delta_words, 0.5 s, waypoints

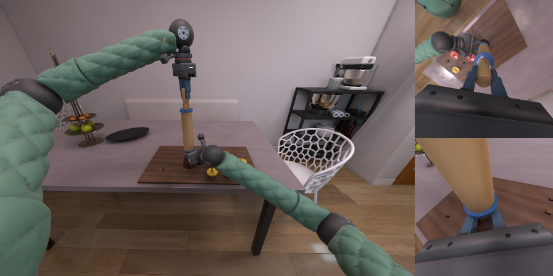R -94 414 604, -56 45 69, 78 0 63, 28. L -93 110 605, -1 100 0, -60 0 80, 28. Camera 489, 0 46 89, 100 0 0

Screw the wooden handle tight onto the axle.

R right 0 close 19 L down 1 ccw 48 open 11
